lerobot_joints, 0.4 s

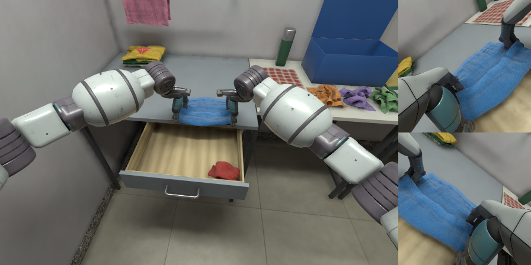R joints 87 24 -58 80 38 -75 38, 892 -54 804, -8 -2 -100, 99 14 -8, 55, tips 21 22 153, 29 102 151, 6 93 155. L joints 94 38 -70 84 50 -65 38, 884 178 804, -8 2 -100, -99 14 8, 55, tips 21 -22 153, 29 -102 152, 6 -93 154. Torso joints 401. Base. Head 7 45. Camera 228 10 1355, 71 9 -70, 12 -99 0
{"right_j1.pos": 87.2, "right_j2.pos": 23.7, "right_j3.pos": -57.8, "right_j4.pos": 80.4, "right_j5.pos": 37.6, "right_j6.pos": -74.5, "right_j7.pos": 37.7, "right_grip.pos": 46, "right_thumb_x.pos": 21.4, "right_thumb_y.pos": 22.3, "right_thumb_z.pos": 153.2, "right_index_x.pos": 28.9, "right_index_y.pos": 102.3, "right_index_z.pos": 151.5, "right_middle_x.pos": 5.6, "right_middle_y.pos": 93.2, "right_middle_z.pos": 154.8, "left_j1.pos": 93.7, "left_j2.pos": 38.3, "left_j3.pos": -69.5, "left_j4.pos": 84.3, "left_j5.pos": 49.8, "left_j6.pos": -65.3, "left_j7.pos": 38.1, "left_grip.pos": 46, "left_thumb_x.pos": 21.1, "left_thumb_y.pos": -22.5, "left_thumb_z.pos": 153.3, "left_index_x.pos": 29.5, "left_index_y.pos": -102.0, "left_index_z.pos": 152.5, "left_middle_x.pos": 5.8, "left_middle_y.pos": -92.9, "left_middle_z.pos": 154.3, "t1.pos": 401.1, "forward.pos": 0.0, "left.pos": 0.0, "turn_left.pos": 0.0, "pan.pos": 6.9, "tilt.pos": 44.6}

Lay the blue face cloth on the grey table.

{"right_j1.pos": 86.1, "right_j2.pos": 25.3, "right_j3.pos": -58.6, "right_j4.pos": 83.6, "right_j5.pos": 33.2, "right_j6.pos": -70.5, "right_j7.pos": 40.7, "right_grip.pos": 44, "right_thumb_x.pos": 21.3, "right_thumb_y.pos": 22.3, "right_thumb_z.pos": 153.3, "right_index_x.pos": 29.9, "right_index_y.pos": 95.4, "right_index_z.pos": 154.6, "right_middle_x.pos": 5.7, "right_middle_y.pos": 93.3, "right_middle_z.pos": 154.9, "left_j1.pos": 92.0, "left_j2.pos": 39.7, "left_j3.pos": -69.1, "left_j4.pos": 87.3, "left_j5.pos": 44.0, "left_j6.pos": -61.1, "left_j7.pos": 41.4, "left_grip.pos": 38, "left_thumb_x.pos": 22.2, "left_thumb_y.pos": -32.3, "left_thumb_z.pos": 151.8, "left_index_x.pos": 29.8, "left_index_y.pos": -97.1, "left_index_z.pos": 154.5, "left_middle_x.pos": 5.8, "left_middle_y.pos": -90.4, "left_middle_z.pos": 153.8, "t1.pos": 401.2, "forward.pos": 0.0, "left.pos": 0.0, "turn_left.pos": 0.0, "pan.pos": 6.9, "tilt.pos": 44.6}
